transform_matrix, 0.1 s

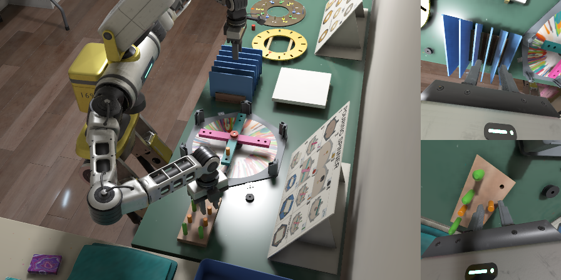R 360 -300 45, 0 0 -100, 76 65 0, 31. L 341 305 184, 0 0 -100, -7 -100 0, 41. Base. Camera 611 -1177 1227, -18 69 -70, 98 21 -5
right matrix: -0.651 0.759 -0.004 0.360 0.759 0.651 0.002 -0.300 0.004 -0.002 -1.000 0.045; gripper: 0.031
left matrix: 0.998 -0.068 0.000 0.341 -0.068 -0.998 0.005 0.305 0.000 -0.005 -1.000 0.184; gripper: 0.041
base: 0.000 0.000 0.000

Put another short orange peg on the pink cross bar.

right matrix: -0.651 0.759 -0.002 0.361 0.759 0.651 0.002 -0.300 0.002 0.000 -1.000 0.037
